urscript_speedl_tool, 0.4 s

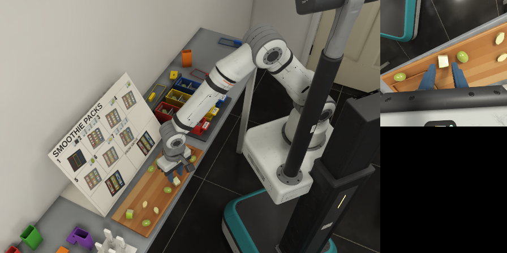R -53 1093 727, 0 100 0, -74 0 -67, 31. Base. Camera 2003, 0 75 66, 100 0 0

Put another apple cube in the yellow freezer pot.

speedl(in_tool([0.006, -0.002, 0.029, 0.00, 0.00, 0.05]), a=5)
rq_move(183)
set_base([0.000, 0.000, 0.000])
